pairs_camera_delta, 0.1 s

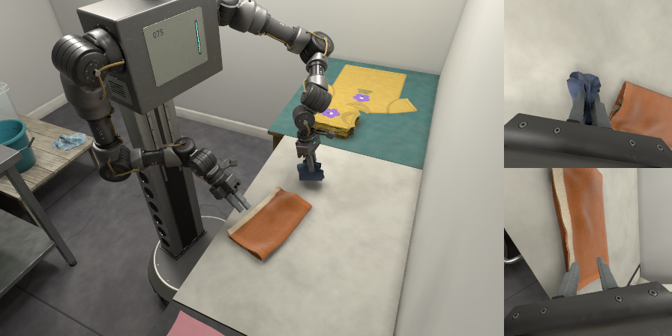R -31 135 1188, 64 74 20, 59 -32 -74, 33. L 230 -5 1305, 24 83 51, -49 56 -67, 13. Base. Camera 1772, -3 -75 -67

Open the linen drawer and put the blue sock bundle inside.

R: position x=+0 y=+0 z=+0 | L: position x=+2 y=-22 z=-13 rotation rx=-4.7 ry=-2.6 rz=-6.0 grip=-5 | base forward=+0 left=+0 turn_left=+0.0
